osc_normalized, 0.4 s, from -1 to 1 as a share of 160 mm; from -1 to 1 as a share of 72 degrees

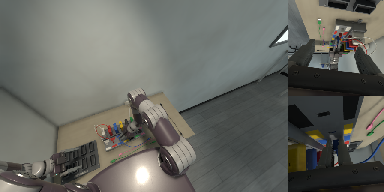R 369 18 49, 0 72 -69, -100 -1 -1, 15. L 297 281 192, 16 -67 -73, 99 8 13, 94. Base. Camera 12 -29 915, 61 -26 -75, -39 -92 0

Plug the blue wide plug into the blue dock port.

[0.006, 0.001, 0.039, 0.002, -0.003, 0.001, 0.37, 0.006, 0.001, -0.002, 0.000, 0.000, 0.000, -1.00, 0.000, 0.000, 0.000]
